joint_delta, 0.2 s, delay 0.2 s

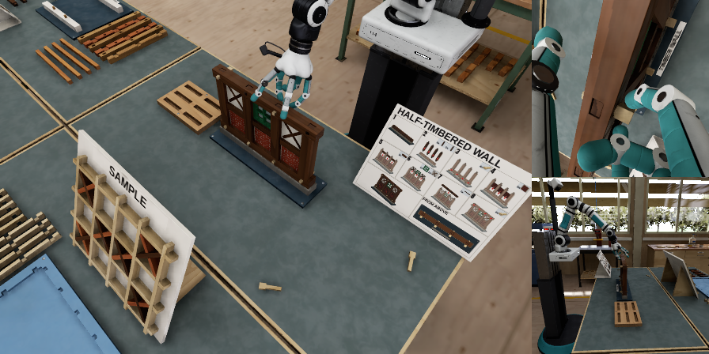R joints 8 17 116 9 27 -159, 606 -62 300, 34 2 -94, -75 60 -26, 76, tips 0 -94 145, 21 -7 147, -13 -16 94, -13 19 147, -103 -34 136. Torso joints 794. Base. Camera 1220 441 1007, -43 -41 -81, -68 73 -1

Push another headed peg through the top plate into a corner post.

R434455521479544526501t500500500i500500500m500500500r500500500l500500500 B500500500
